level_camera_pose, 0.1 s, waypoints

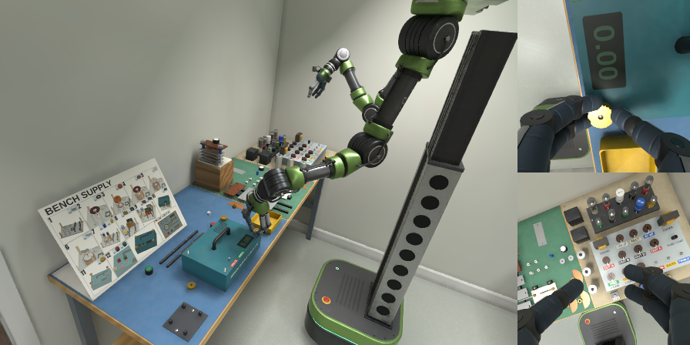R 326 313 1587, -31 93 20, 66 6 75, 42, tips 0 -30 145, 12 29 147, -12 29 146. L 48 662 825, 2 100 -2, -78 3 62, 11, tips 0 15 144, 12 -10 144, -12 -17 146. Base. Camera 1556, 4 46 89, 100 -9 0
R582578647469593520566506575042t500500500i500500500m500500500 L512666456502600498422503562011t500500500i500500500m500500500 B500500500

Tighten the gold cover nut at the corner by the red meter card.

R582578647469593520566506575041 L513665457503600498422503563000t500492496i500505498m500508497
